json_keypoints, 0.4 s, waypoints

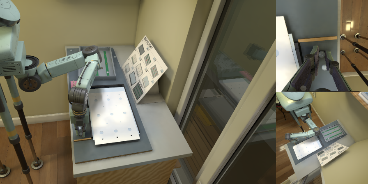R 455 -321 31, 0 0 -100, -99 13 0, 14. Base. Camera 396 -1060 913, 32 71 -63, 94 -31 13
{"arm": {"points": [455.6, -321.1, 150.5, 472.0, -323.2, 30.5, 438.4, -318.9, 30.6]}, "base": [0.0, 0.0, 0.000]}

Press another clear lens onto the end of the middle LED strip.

{"arm": {"points": [461.7, -304.8, 168.6, 474.8, -306.4, 48.6, 448.2, -303.0, 48.6]}, "base": [-0.1, 0.1, 0.000]}
